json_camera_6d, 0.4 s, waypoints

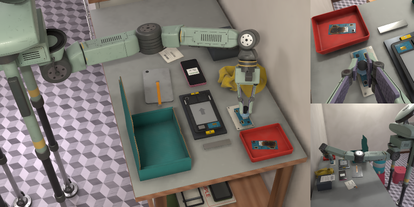R 324 16 1664, 0 97 22, -99 -3 12, 17. Base. Camera 1303, -5 -68 -73
{"arm": {"position": [0.324, 0.016, 1.664], "rotation": [-0.127, 0.223, -0.967, -0.992, -0.028, 0.123], "gripper": 0.017}, "base": [0.000, 0.000, 0.000]}

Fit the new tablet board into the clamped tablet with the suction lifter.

{"arm": {"position": [0.325, 0.026, 1.675], "rotation": [-0.127, 0.228, -0.965, -0.992, -0.034, 0.123], "gripper": 0.000}, "base": [-0.001, 0.000, 0.000]}
